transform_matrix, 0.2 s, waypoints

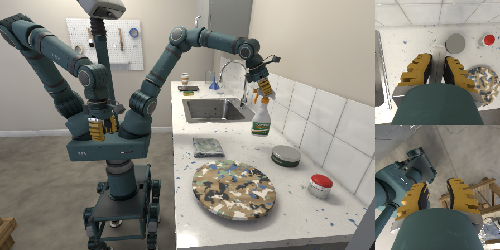R 401 90 186, 0 -1 -100, 94 -34 0, 38. L 222 743 283, 10 49 -87, 98 -20 -1, 21. Camera 1010 323 486, -91 8 -41, 9 100 1
right matrix: 0.341 0.940 -0.005 0.401 0.940 -0.341 -0.005 0.090 -0.006 -0.003 -1.000 0.186; gripper: 0.038
left matrix: 0.179 0.979 0.096 0.222 0.846 -0.203 0.492 0.743 0.502 -0.007 -0.865 0.283; gripper: 0.021

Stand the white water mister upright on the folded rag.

right matrix: 0.341 0.940 -0.003 0.400 0.940 -0.341 -0.004 0.090 -0.005 -0.002 -1.000 0.186; gripper: 0.036
left matrix: 0.178 0.979 0.098 0.227 0.847 -0.203 0.491 0.693 0.501 -0.005 -0.866 0.284; gripper: 0.007
